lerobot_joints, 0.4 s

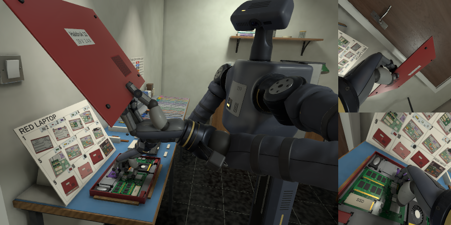R joints 26 10 -48 99 -5 -87 69, 531 -20 13, 5 16 -99, 95 -30 0, 8, tips 17 30 107, 18 61 109, 7 45 66, -10 42 58, -22 41 53. L joints 47 90 -67 139 -55 -55 -60, 482 321 443, 49 -14 86, -86 3 50, 0, tips 15 -41 124, 22 -53 125, 7 -51 126, -12 -49 118, -28 -53 108. Torso joints 708. Base. Camera 445 724 522, -11 -95 -29, -99 10 4
{"right_j1.pos": 26.4, "right_j2.pos": 9.6, "right_j3.pos": -48.2, "right_j4.pos": 99.3, "right_j5.pos": -4.5, "right_j6.pos": -86.8, "right_j7.pos": 68.9, "right_grip.pos": 8, "right_thumb_x.pos": 17.5, "right_thumb_y.pos": 30.2, "right_thumb_z.pos": 107.3, "right_index_x.pos": 18.0, "right_index_y.pos": 61.3, "right_index_z.pos": 108.5, "right_middle_x.pos": 6.6, "right_middle_y.pos": 44.7, "right_middle_z.pos": 65.7, "right_ring_x.pos": -10.3, "right_ring_y.pos": 42.3, "right_ring_z.pos": 57.8, "right_little_x.pos": -21.9, "right_little_y.pos": 40.7, "right_little_z.pos": 52.5, "left_j1.pos": 47.3, "left_j2.pos": 90.4, "left_j3.pos": -66.8, "left_j4.pos": 139.1, "left_j5.pos": -54.9, "left_j6.pos": -54.8, "left_j7.pos": -60.4, "left_grip.pos": 0, "left_thumb_x.pos": 15.0, "left_thumb_y.pos": -41.0, "left_thumb_z.pos": 123.7, "left_index_x.pos": 21.7, "left_index_y.pos": -53.0, "left_index_z.pos": 124.5, "left_middle_x.pos": 6.6, "left_middle_y.pos": -51.5, "left_middle_z.pos": 125.6, "left_ring_x.pos": -11.7, "left_ring_y.pos": -49.0, "left_ring_z.pos": 118.4, "left_little_x.pos": -27.5, "left_little_y.pos": -53.2, "left_little_z.pos": 108.2, "t1.pos": 708.0, "forward.pos": 0.0, "left.pos": 0.0, "turn_left.pos": 0.0}

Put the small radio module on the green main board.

{"right_j1.pos": 26.4, "right_j2.pos": 9.6, "right_j3.pos": -48.1, "right_j4.pos": 99.2, "right_j5.pos": -4.4, "right_j6.pos": -86.7, "right_j7.pos": 68.9, "right_grip.pos": 10, "right_thumb_x.pos": 17.5, "right_thumb_y.pos": 28.2, "right_thumb_z.pos": 107.2, "right_index_x.pos": 17.9, "right_index_y.pos": 63.3, "right_index_z.pos": 108.5, "right_middle_x.pos": 6.6, "right_middle_y.pos": 44.7, "right_middle_z.pos": 65.8, "right_ring_x.pos": -10.5, "right_ring_y.pos": 42.5, "right_ring_z.pos": 56.9, "right_little_x.pos": -21.6, "right_little_y.pos": 40.6, "right_little_z.pos": 52.6, "left_j1.pos": 47.4, "left_j2.pos": 90.3, "left_j3.pos": -66.8, "left_j4.pos": 139.0, "left_j5.pos": -54.9, "left_j6.pos": -54.8, "left_j7.pos": -60.4, "left_grip.pos": 0, "left_thumb_x.pos": 16.0, "left_thumb_y.pos": -79.0, "left_thumb_z.pos": 100.7, "left_index_x.pos": 18.9, "left_index_y.pos": -32.5, "left_index_z.pos": 113.8, "left_middle_x.pos": 5.4, "left_middle_y.pos": -39.5, "left_middle_z.pos": 118.6, "left_ring_x.pos": -11.7, "left_ring_y.pos": -45.0, "left_ring_z.pos": 116.4, "left_little_x.pos": -27.5, "left_little_y.pos": -53.3, "left_little_z.pos": 108.2, "t1.pos": 708.0, "forward.pos": 0.1, "left.pos": 0.0, "turn_left.pos": 0.0}
